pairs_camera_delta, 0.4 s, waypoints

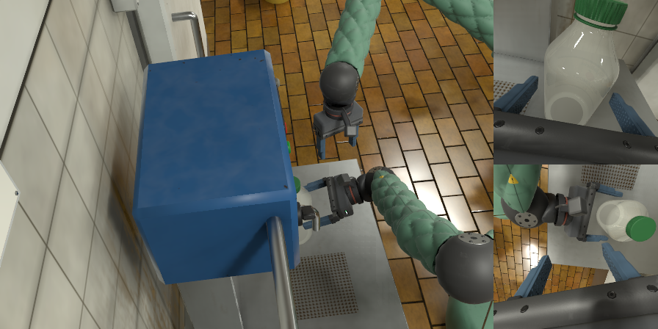R 227 -43 1364, 10 68 73, -90 37 -22, 78. L 158 115 1464, -90 32 30, -3 -73 68, 110. Camera 1263, -10 -68 -73

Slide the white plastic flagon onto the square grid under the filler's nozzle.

R: position x=+0 y=+0 z=+0 | L: position x=-33 y=+12 z=+10 rotation rx=+0.0 ry=+0.0 rz=+0.1
